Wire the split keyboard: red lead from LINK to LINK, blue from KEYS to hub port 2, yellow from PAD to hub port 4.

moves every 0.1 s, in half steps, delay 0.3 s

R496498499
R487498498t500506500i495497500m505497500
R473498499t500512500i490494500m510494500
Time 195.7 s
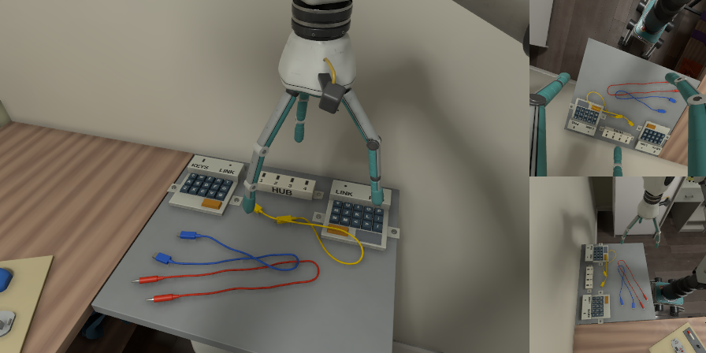C542 R512587348500600500410500543175t500404700i583548700m417548700e553530270

R469498499t500512500i490494500m510494500
Rt500511500i491495500m509495500
Rt500511500i490495500m510495500
Rt500511500i491495500m509495500
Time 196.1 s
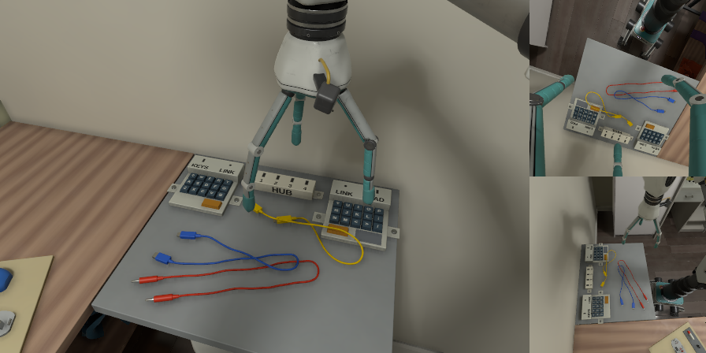C542 R510587348500600500410500543160t500413700i575543700m425543700e553530270

Rt500511500i491495500m509495500
R496498499t500511500i491494500m509494500
Rt500511500i491494500m509494500
Rt500511500i490494500m510494500
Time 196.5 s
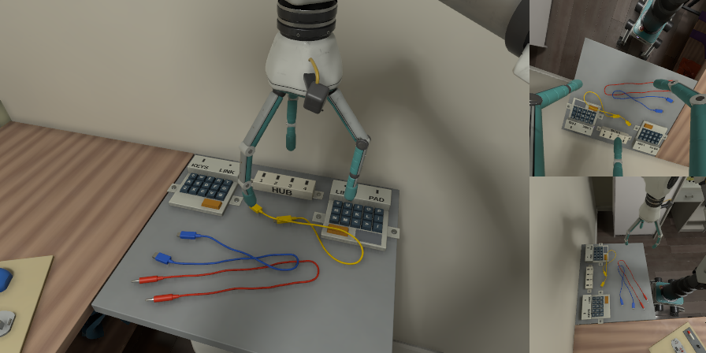C542 R509587348500600500410500543133t500428700i563537700m437537700e552529271

R494496499t500511500i490495500m510495500
Rt500511500i490495500m510495500
R493496497t500512500i490494500m510494500
Rt500512500i490494500m510494500
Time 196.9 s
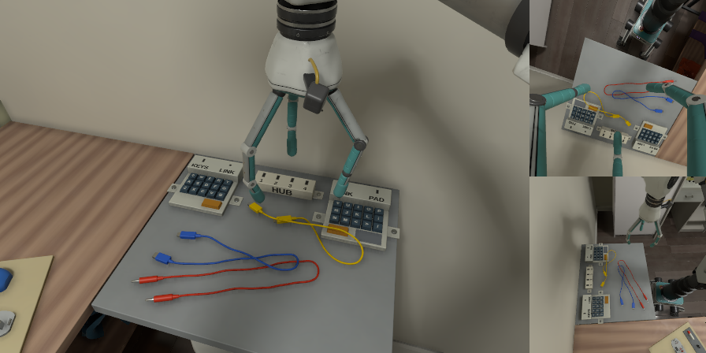C542 R508587348500600500410500543105t500442700i552529700m448529700e552529271

Rt500512500i490494500m510494500
Rt500512500i490494500m510494500
Rt500512500i489494500m511494500
Rt500513500i489494500m511494500
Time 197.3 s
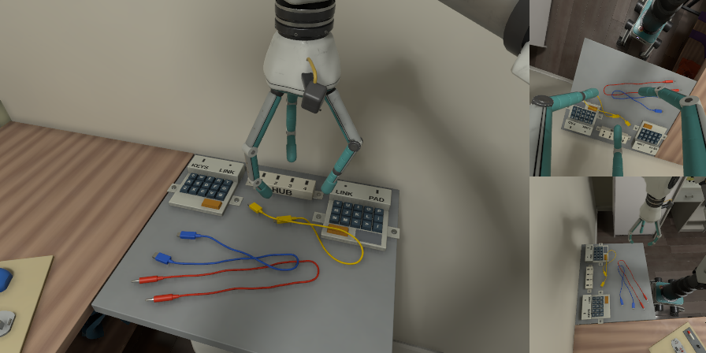C542 R508587347500600500410500543075t500458700i539522700m461522700e552529271

Rt500513500i489494500m511494500
Rt500511500i489493500m511493500 B507500506
Rt500506500i491494500m509494500 B521500518
Rt500503500i495497500m505497500 B538501531
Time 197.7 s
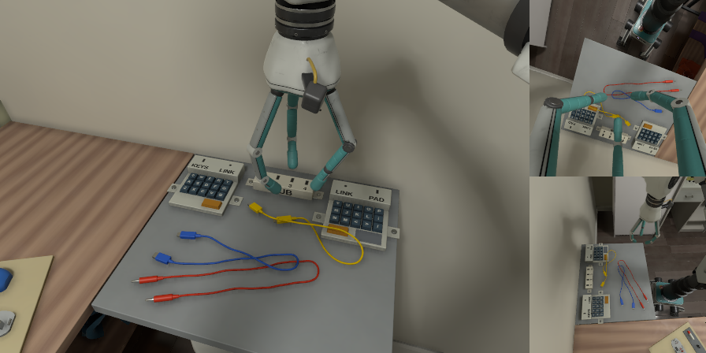C542 R508587347500600500410500543044t500474700i526515700m474515700e552529271

Rt500504499i496498499m504498499 B549502541
Rt500501500i499500500m501500500 B553502544
R492496499 B549502541
B538501532
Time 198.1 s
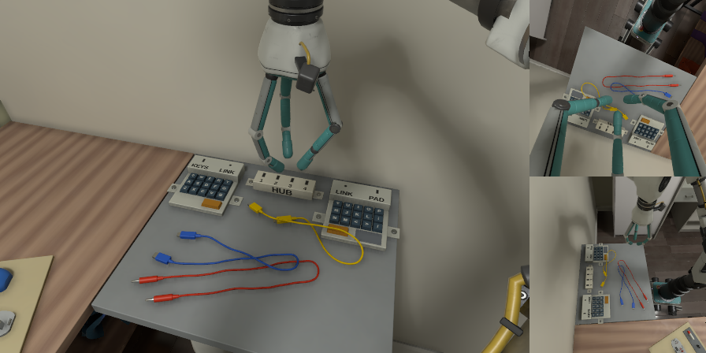C542 R506587360500600500407500537022t500483700i516509700m485509700e554529283

B521501518
hold
hold
hold
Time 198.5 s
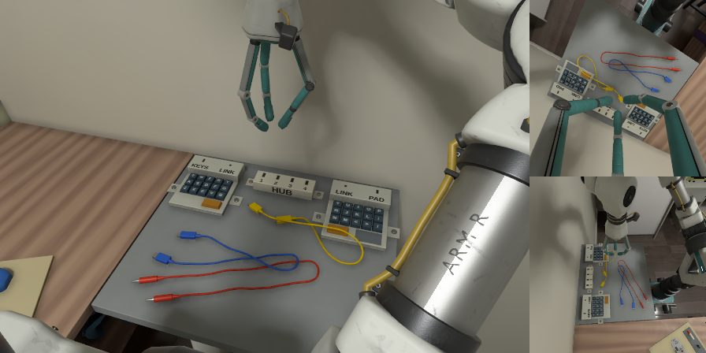C542 R499587385500600499404500527021t500484700i515509700m485509700e555529314

hold
hold
hold
hold
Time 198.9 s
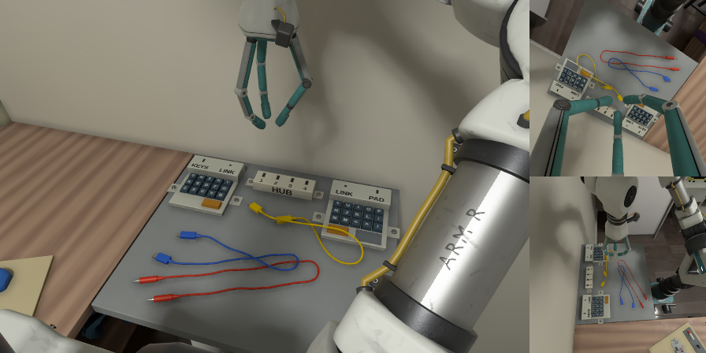C542 R499587384500600500404500527021t500484700i515509700m485509700e555529316

hold
R496504499500496500500
R494510499498490502500
R489518498498480502500
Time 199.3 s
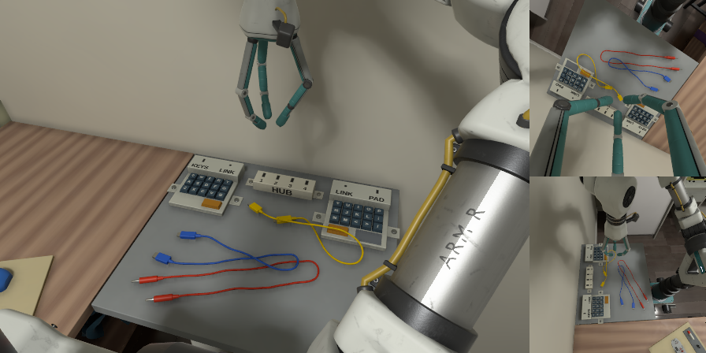C542 R499587384500600500404500527021t500484700i515509700m485509700e555529316

R486526498497472505500
R481534497497464507500
R477542496495456509500
R475550494496448511500
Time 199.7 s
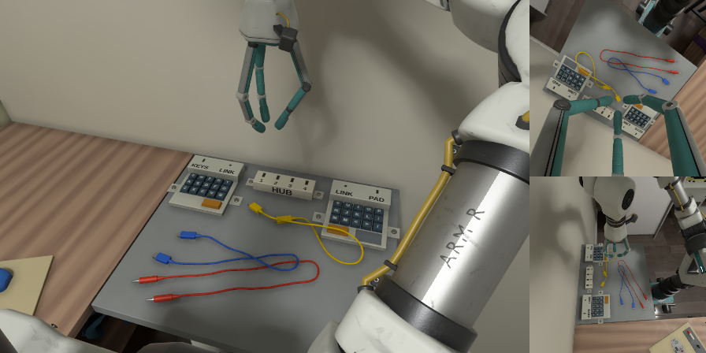C542 R498589384499600499402499520021t500484700i515509700m485509700e556530317

R470556493496440513500
R466562490497434517500
R463564486499428520500e530570533
R462568482500424522500e532578533
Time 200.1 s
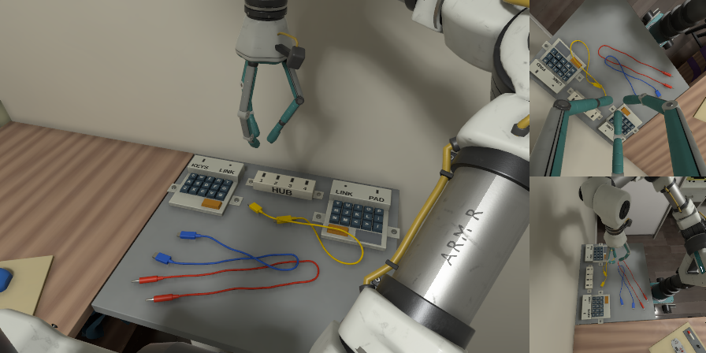C542 R494597384494600495400494492021t500484700i515509700m485509700e558536321

R460568479502418526500e534588533
R457570475507414527500
R455568473509412531500
R456568469512410534500
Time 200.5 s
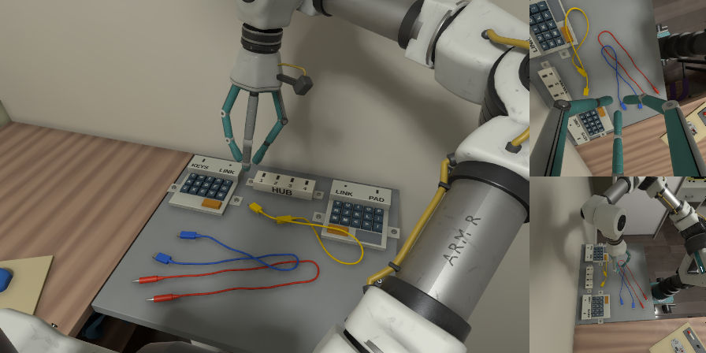C542 R488609381485598490415482451021t500484700i515509700m485509700e562546327

R455566465515410538500e531602517
R455562463519408541500e532608511
R457558461526410542500e530612507
R459552460530412544500e528610499
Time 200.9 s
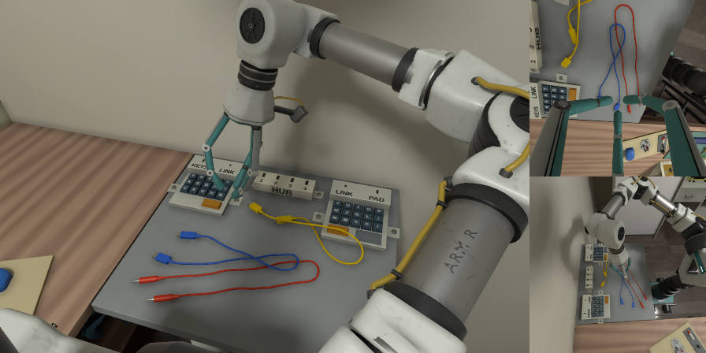C542 R480621376474595484456474414021t500484700i515509700m485509700e567561332

R460548458532414545500e525608494
R462544458534418547500e526606485
R465540459538420546500e520604484
R467536459542426545500e520602476
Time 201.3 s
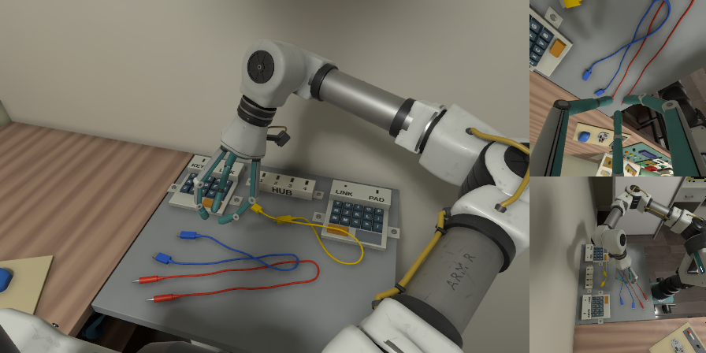C542 R472631369460589480514484402021t500484700i515509700m485509700e572580334

R469530461544430545500e518598473
R471528460544436543500e519592466
R475524464546440541500e514588465
R480520467547446538500e514582461
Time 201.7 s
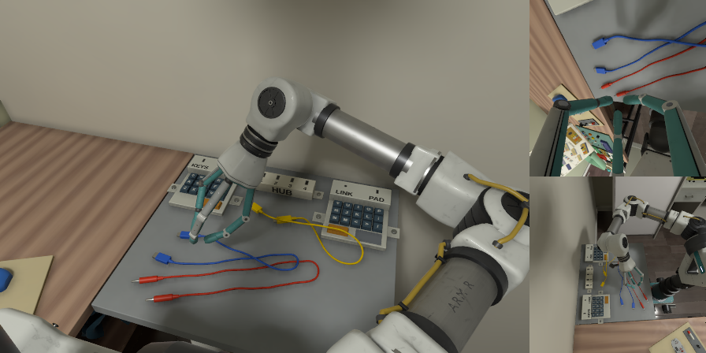C542 R465637362446581477558516420021t500484700i515509700m485509700e575597331

R480516469547452537500e511576459
R485514470544456533500e511568459
R485512472542460531500e509562460
R488510476539466528500e508554462
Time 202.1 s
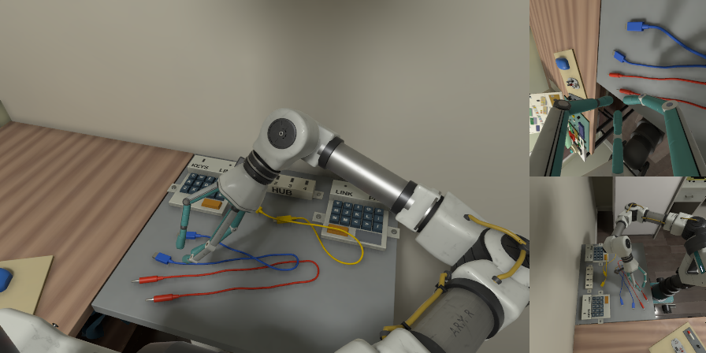C542 R460641356435573477573550454021t500484700i515509700m485509700e578613326

R488508478537470524500e508548462
R491508481534476520500e506542464
R493506483529480517500e505536469
R493504485525484514500
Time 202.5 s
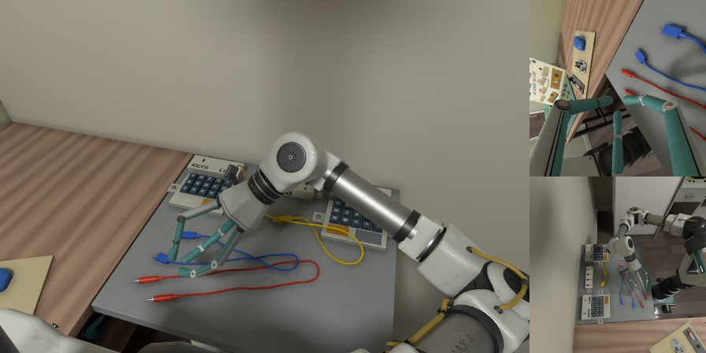C542 R458643352427565479569571486021t500484700i515509700m485509700e579624320

R494502489520486511500
R495500493516490507500
R497500494
R497500496
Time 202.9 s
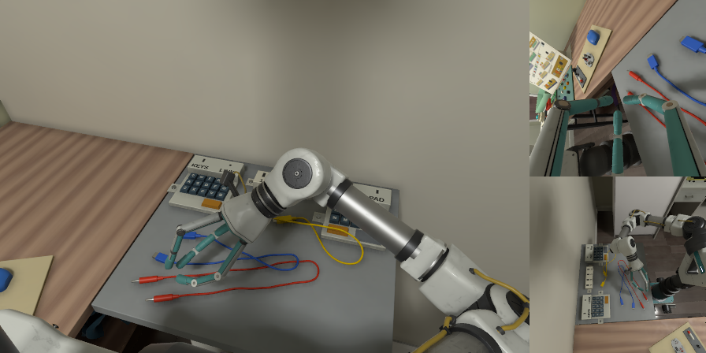C542 R457644349423561481561579507021t500484700i515509700m485509700e580630315

hold
R498500498500500500500
hold
R498498498
hold
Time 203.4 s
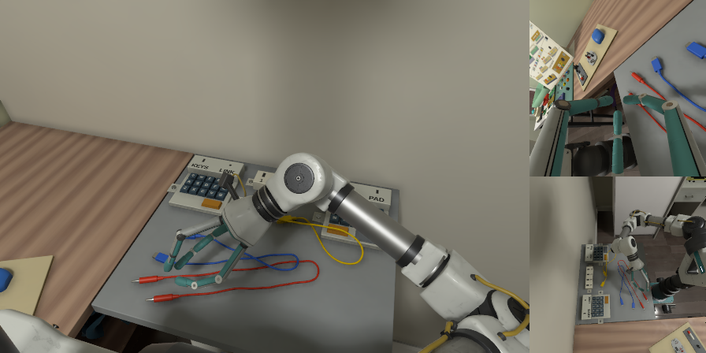C542 R456644349422560482559580514021t500484700i515509700m485509700e580632313

hold
R498508498
R498522498
R498540498
R498550498
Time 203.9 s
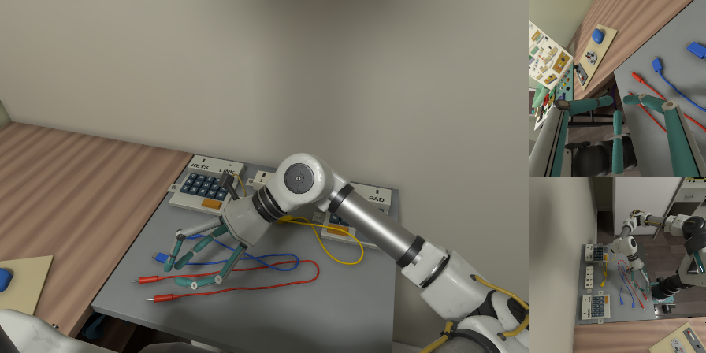C542 R456644348422560482559580514021t500484700i515509700m485509700e580632313

R498550498
R498544500
R498530498
R498516498
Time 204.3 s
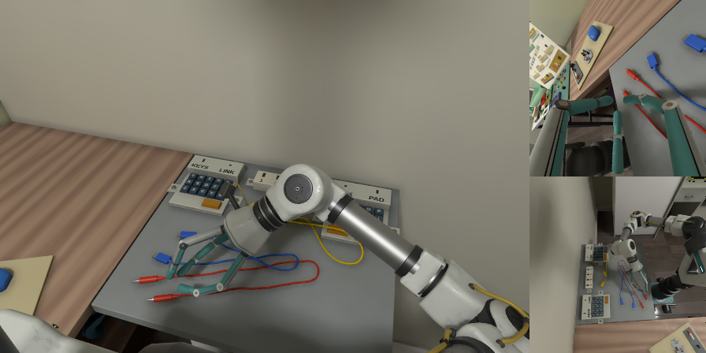C542 R456651348422560482559580513021t500484700i515509700m485509700e580634311

R498506498
hold
hold
hold
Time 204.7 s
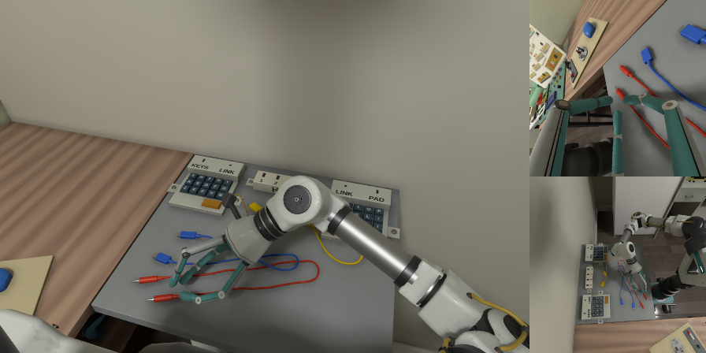C542 R456657349422560482558580514021t500484700i515509700m485509700e580637309

R487504498502498500500
R477510496
R471522497500496500500
R473532497500494500500
R482534499
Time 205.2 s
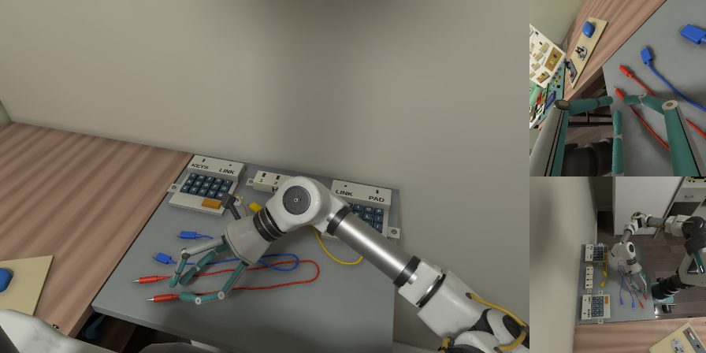C542 R456657349422560482558580514021t500484700i515509700m485509700e579637309

R489530498
R496520499
R498512498
hold
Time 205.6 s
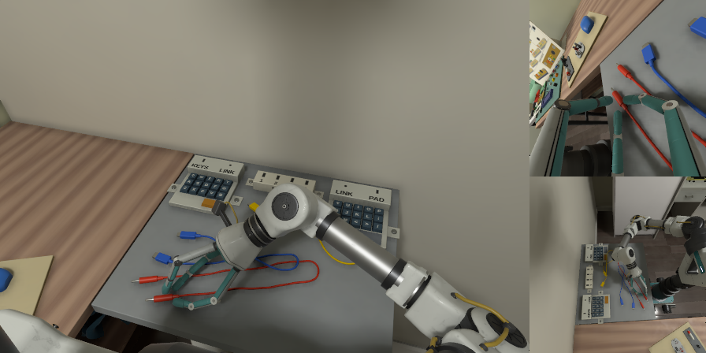C542 R452663348423560479558580516021t500484700i515509700m485509700e576640311

hold
R496502499i500503500
Rm501504500
Ri500504501
Rt500503500i492498499m509498499
Ri490497497m511497497
Rm508497497
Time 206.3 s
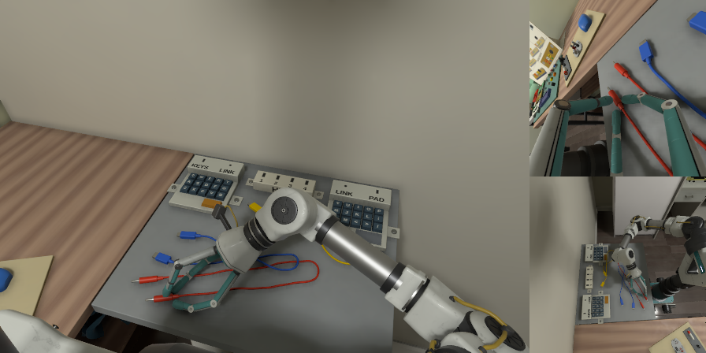C542 R452664348423560479558580516019t500484700i514506699m485506699e576642310

Ri497501499m503501499
R498498498i496501499m504502499
Rm505502499
Rm505501499
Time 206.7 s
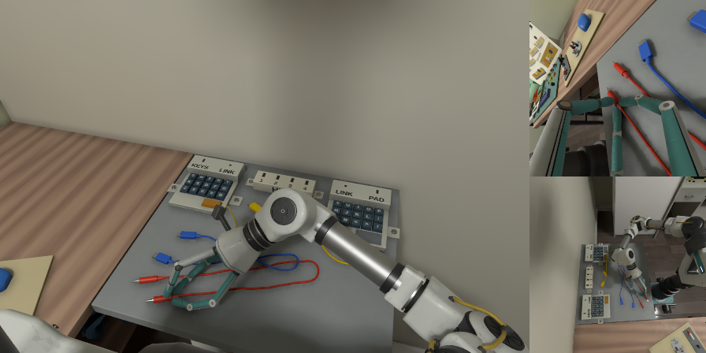C542 R452665348423560479558580516009t500487700i509504697m491503697e576642310

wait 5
R500500500
hold
hold
hold
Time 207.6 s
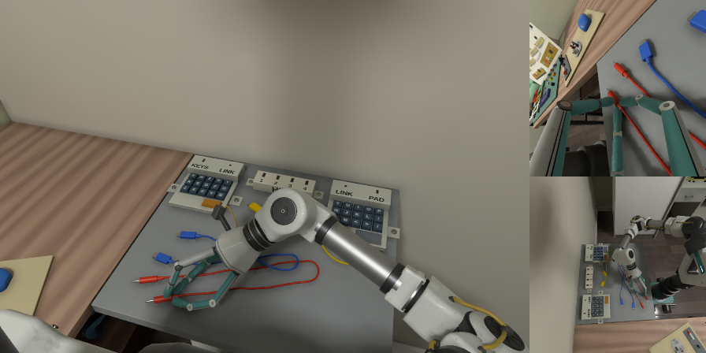C542 R452665348423560479558580516009t500487700i509505698m492504698e576642310

R498498498
R498496498
R498494498
R498490498
R498480498
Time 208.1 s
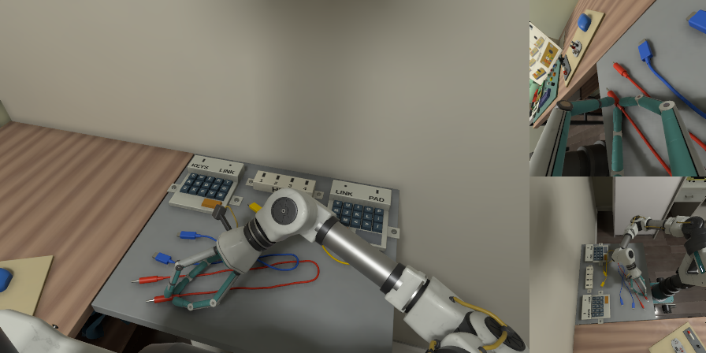C542 R452665348423560479558580516009t500487700i509504698m492504698e576642310

R498474498m504499499
R498478498
hold
hold
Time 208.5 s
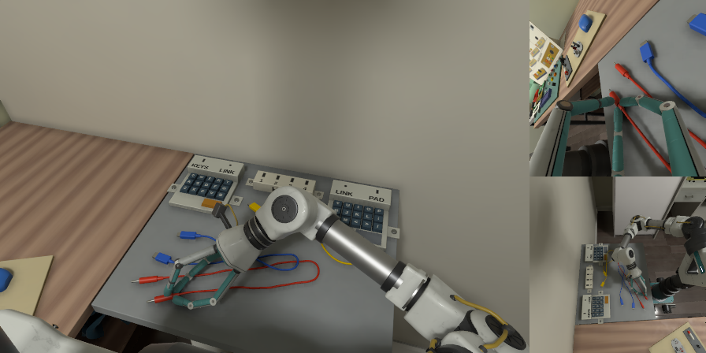C542 R452663348423560479558580516009t500487700i509505698m492505698e576641310

hold
Ri486492494m513492494
Ri484491493m515490493
Rm515493494
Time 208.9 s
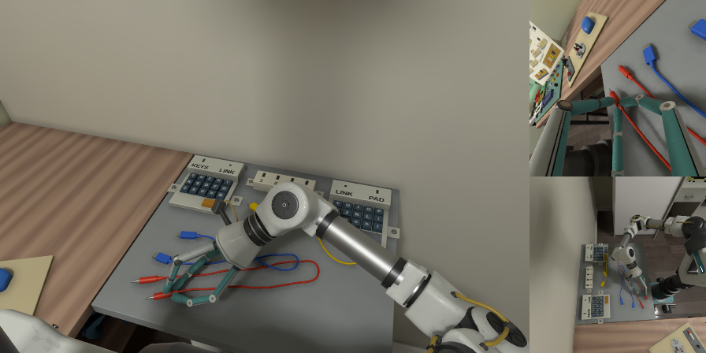C542 R452661348423560479558580516010t500487700i509505698m492505698e576640311

Ri487498495m514498495
Rt500501499m514500495
Rt500502499
hold
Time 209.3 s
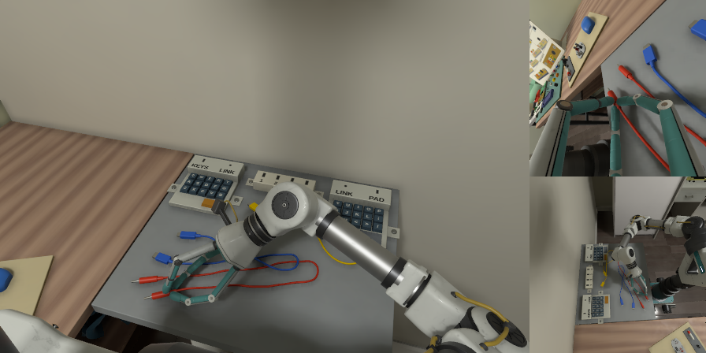C542 R452661348423560479558580516007t500486700i508500697m493499697e576640311

hold
hold
R498486502491508495500
R499472506482518491500
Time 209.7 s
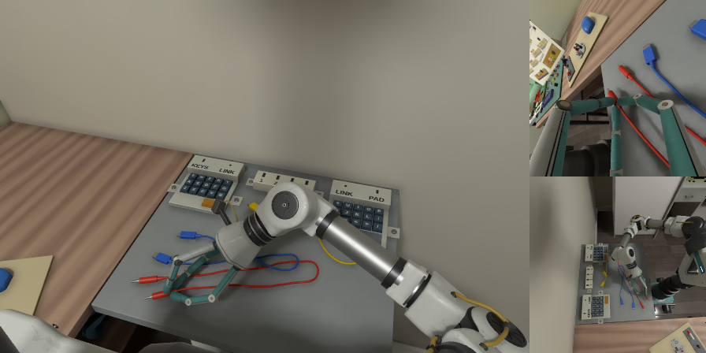C542 R452661348423560479558580516006t500487699i508501697m493501697e576640311

R500458514471530487500
R502454522465538484500
R504452536456548481500
R506452546450556478500
R507454554445562477500
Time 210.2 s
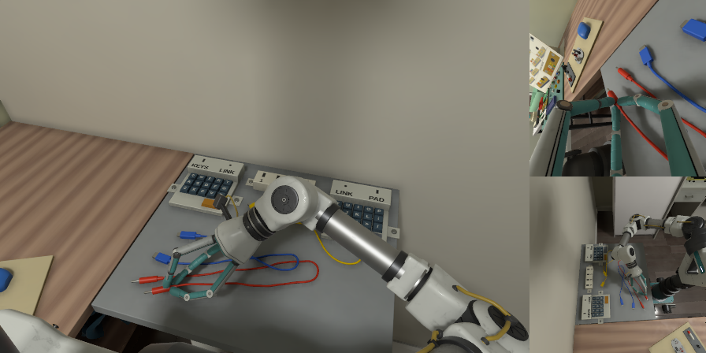C542 R452658349424562481562578504006t500487699i508501697m493501697e577637313

R510458555444566479500
R510464559446568481500
R511466561446568483500
R511470563448570483500
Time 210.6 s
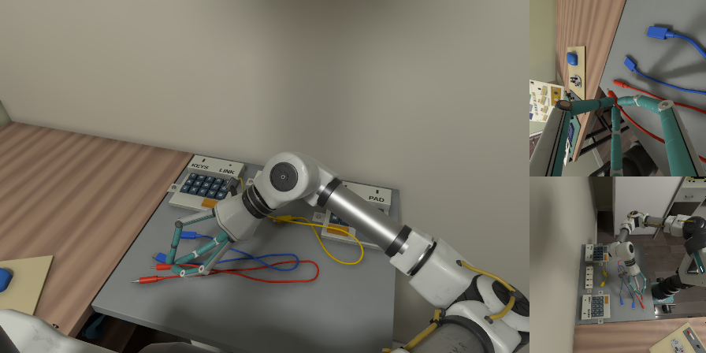C542 R454650357426566486566565462006t500487699i508501697m493501697e577629319

R511470563449570485500e498444525
R511472563449572487500e498444523
R511474563449572488500
R511476565452574490500
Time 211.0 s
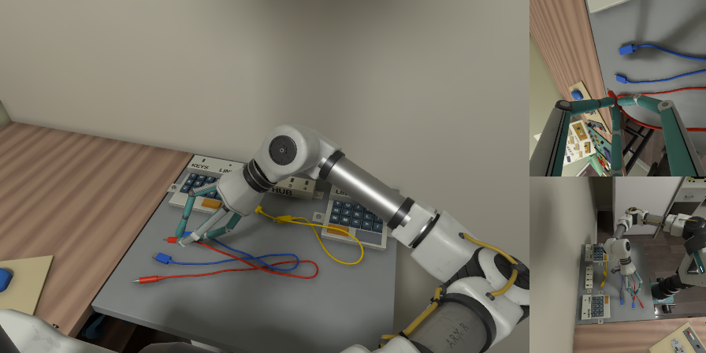C542 R456644368430571493547539421006t500487699i508501697m493501697e577620325

R511478565454574490500
R512480567454576492500
R512480567454576494500
R512482569457576495500
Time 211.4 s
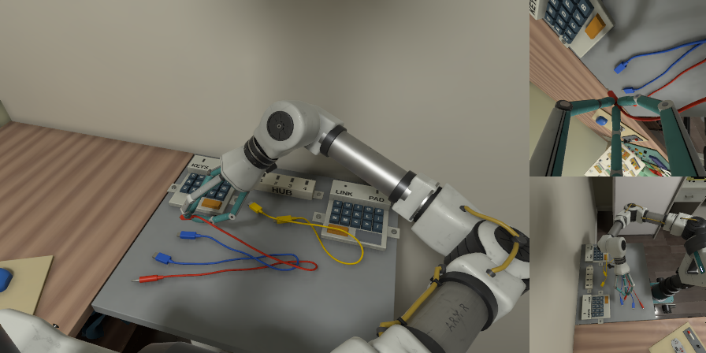C542 R459640380434575500509508401006t500487699i508501697m493501697e576610329

R512484571457576497500
R512486571459578499500
R513488573460580501500
R513486573462580503500
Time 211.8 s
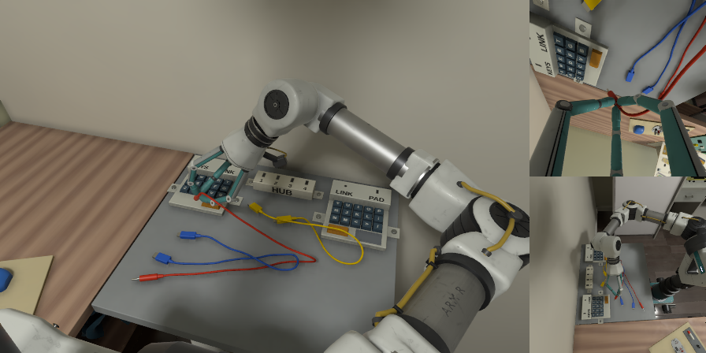C542 R462638393439579508464482408006t500487699i509501697m493501697e573603333

R513488575462580503500
R513492577462580505500
R514496581465580506500
R515500585467582508500
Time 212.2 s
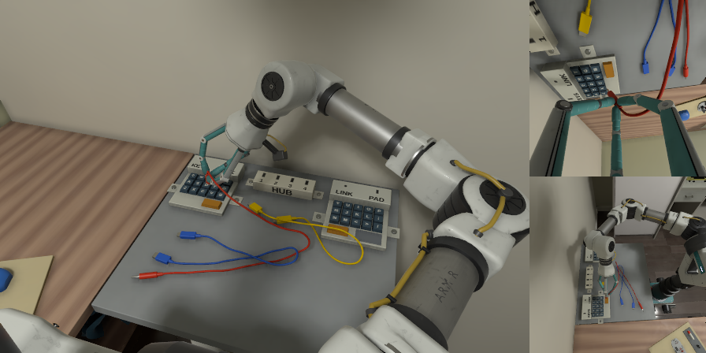C542 R465636407445582516428462442006t500487699i509501697m493501697e569596337

R515504587469580509500
R515512587473574509500
R517520584477564508500
R514528569485544507500
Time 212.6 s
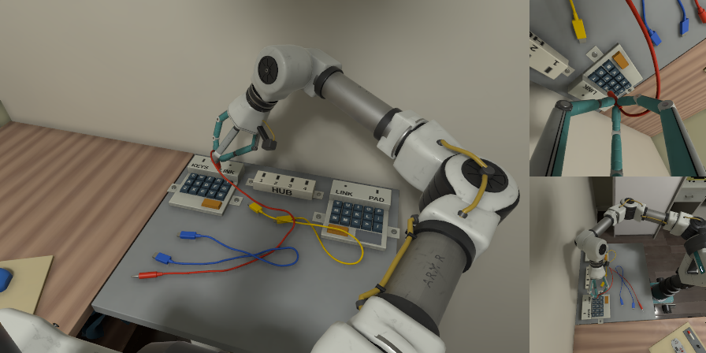C542 R468635421451584522413452491006t500487699i509501697m493501697e564591342

R511530551492524503500
R505526530
R502514514
R499506504
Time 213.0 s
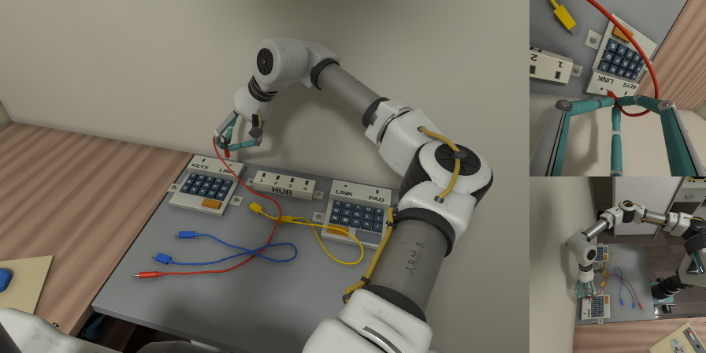C542 R472639437456586528420449533006t500487699i509501697m493501697e557590347

hold
hold
hold
hold
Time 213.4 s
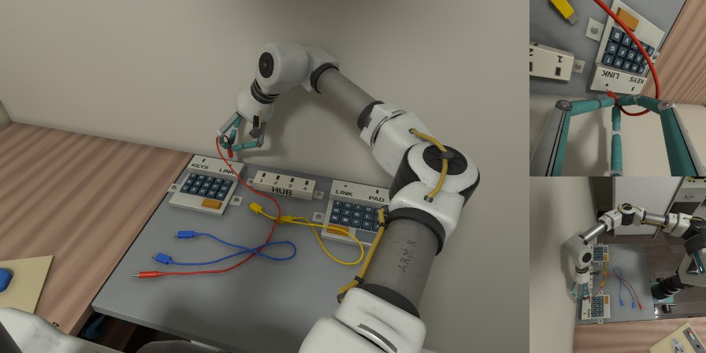C542 R473642441457586528422449536006t500487699i509501697m493501697e555592348

hold
hold
R495496497
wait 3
R498498498498498502500
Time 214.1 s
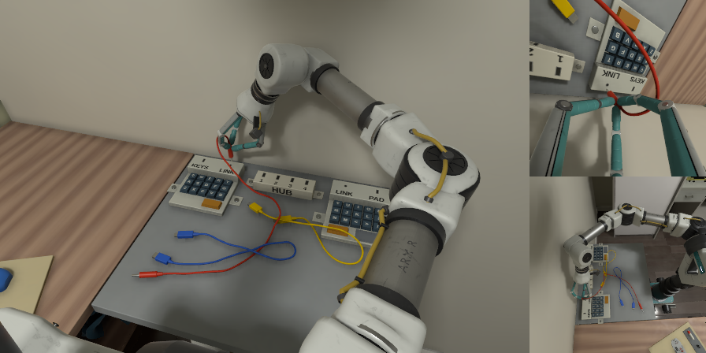C542 R473642441457586528422449536006t500487699i509501697m493501697e555592348

R498500498495496505500
R498504498493494507500
R498506498493494507500
R498506498495496505500
R498502498
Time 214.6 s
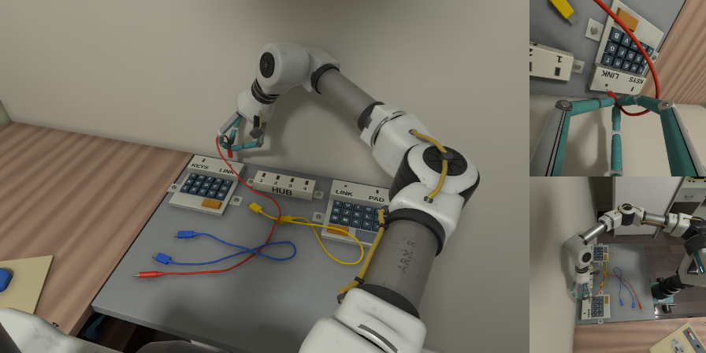C542 R473642441456585527422448536006t500487699i509501697m493501697e555592348

R498504498
R497506496
R498508498
R498510498
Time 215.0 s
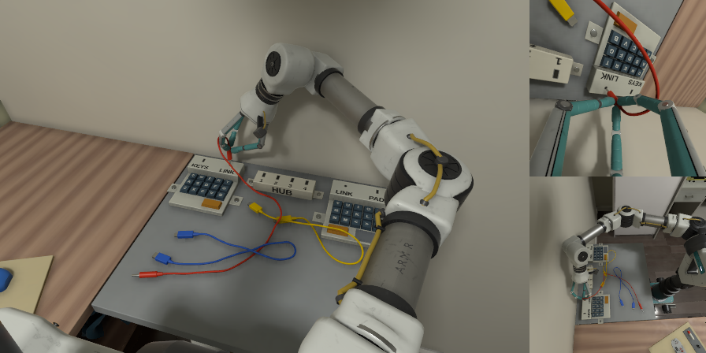C542 R472644440452585523423447536006t500487699i509501697m493501697e554594349

R498510498
R498512498
R498512498
R498514498
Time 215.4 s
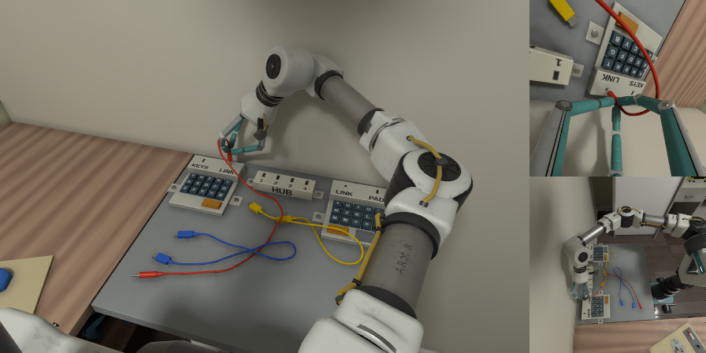C542 R472645440452585523423447536006t500487699i509501697m493501697e554595349

R500514498
R499512496
R501514496
R500516498
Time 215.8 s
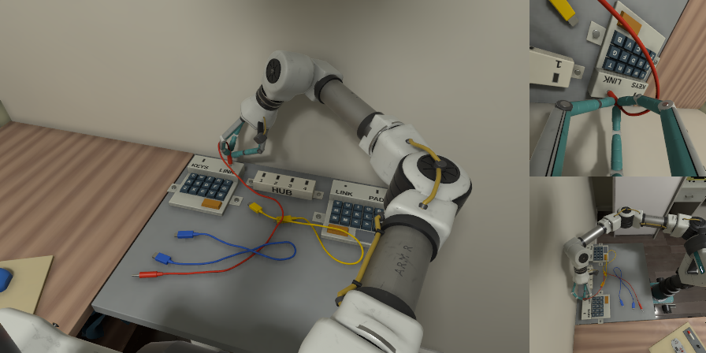C542 R472648440452585523423447536006t500487699i509501697m493501697e555597348

R500518498
R500516498
R500516498
hold
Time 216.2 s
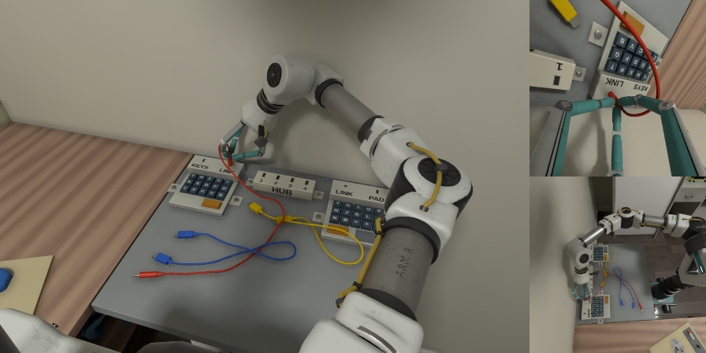C542 R473649440452585523423447535006t500488699i509502697m493502697e555598348

hold
Rt500499500
hold
R498512498t500495500i506505503m491505503
